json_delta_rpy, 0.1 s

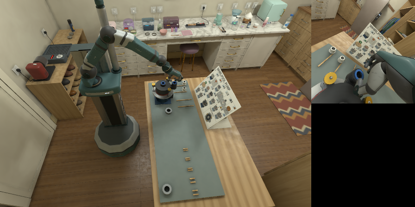R 119 631 1087, 0 0 -100, 12 99 0, 26, tips 16 19 107, 16 75 107, 6 44 74. Base. Camera 985 396 1921, -62 6 -78, 10 99 0

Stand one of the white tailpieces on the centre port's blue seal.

{"arm": {"position": {"x": 0.1, "y": 0.3, "z": 1.5}}}
